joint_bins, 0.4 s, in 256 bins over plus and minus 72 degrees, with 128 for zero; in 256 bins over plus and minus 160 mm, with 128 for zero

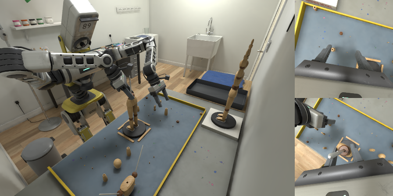R joints 128 27 -111 110 -76 53 36, 441 -3 258, 35 34 -87, 70 -71 1, 41. L joints 112 42 -119 108 -108 60 72, 529 180 143, 50 0 -87, 0 -100 0, 75. Torso joints 394. Base. Camera 867 -454 643, -49 68 -55, 82 58 -2

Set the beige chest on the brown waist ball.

133 135 130 131 132 134 126 94 128 128 128 128 128 128 128 174 128 128 128 128
